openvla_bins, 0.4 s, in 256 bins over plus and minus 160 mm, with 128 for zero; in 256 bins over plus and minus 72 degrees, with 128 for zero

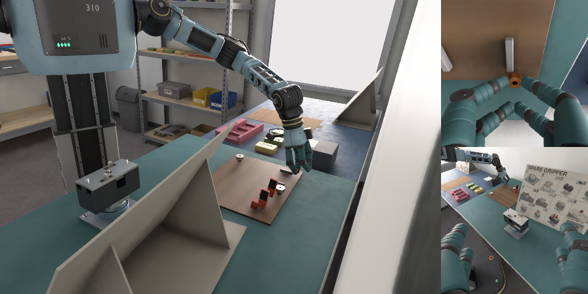R -515 -136 497, 83 37 41, 21 47 -86, 112, tips 19 -66 131, 19 66 131, -19 66 131, -19 -66 131. L 250 64 890, 26 93 25, 49 -35 80, 13, tips 19 15 130, 19 -14 131, -19 -6 127, -19 6 127. Base. Camera 460, 4 -91 -42

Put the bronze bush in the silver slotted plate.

128 128 128 128 128 128 255 128 128 128 128 128 128 128 128 128 128 128 128 100 89 96 129 135 132 0 128 128 128 128 128 128 128 128 128 128 128 128 128 128 128
